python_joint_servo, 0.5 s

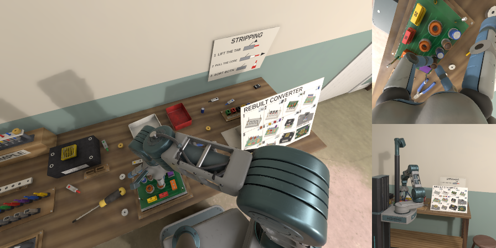R joints -40 -91 24 99 0 57 51, -74 410 88, 0 0 -100, 18 98 0, 13, tips 0 -16 156, 120 0 142, 0 16 156, -120 0 142. Torso joints 578. Base. Head 70 58. Camera -36 228 696, 18 50 -85, 94 -34 0
arm.servo_j([-0.697, -1.583, 0.420, 1.722, -0.003, 1.001, 0.893])
arm.gripper.move(0.013)
arm.move_thumb(0.000, -0.016, 0.156)
arm.move_index(0.120, 0.000, 0.142)
arm.move_middle(0.000, 0.016, 0.156)
arm.move_ring(-0.120, 0.000, 0.142)
torso.move(0.578)
base.move(0.000, 0.000, 0.000)
head.move(1.220, 1.012)

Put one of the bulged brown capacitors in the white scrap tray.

arm.servo_j([-0.715, -1.566, 0.363, 1.686, -0.003, 1.095, 0.893])
arm.gripper.move(0.000)
arm.move_thumb(0.000, -0.008, 0.152)
arm.move_index(0.119, 0.000, 0.141)
arm.move_middle(0.000, 0.000, 0.148)
arm.move_ring(-0.119, 0.000, 0.141)
head.move(1.219, 1.012)
